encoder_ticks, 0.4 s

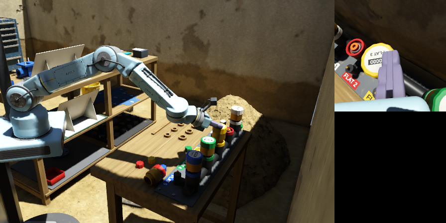R joints 19 60 -15 69 -49 -35 -114, 812 -307 175, 91 -8 -40, -8 -100 0, 0. Torso joints 584. Base. Camera 342 -1201 674, 25 88 -41, 97 -26 3
2267,2729,1874,2833,1495,1645,754,0,584,0,0,2048

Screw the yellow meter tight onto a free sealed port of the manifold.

2220,2722,1867,2868,1561,1661,700,0,583,0,0,2048
